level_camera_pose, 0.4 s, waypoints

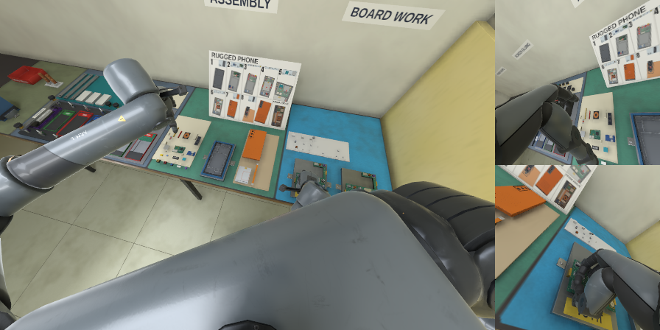R 220 654 254, 0 100 1, 41 -1 91, 0, tips 16 40 106, 24 49 107, 6 44 66, -13 41 58. L -253 408 409, 0 100 0, 34 0 -94, 96, tips 17 13 122, 29 -106 123, 6 -107 125, -18 -107 121. Base. Camera 676, 0 88 48, 100 0 0
R555664313500600501541499591000t500500500i500500500m500500500r500500500 L437602352500600500534500406096t500500500i500500500m500500500r500500500 B500500500

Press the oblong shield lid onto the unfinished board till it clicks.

R555664313502600501542498591000t501504500i500497499m500501498r500501499 L437602353500600500534500406096
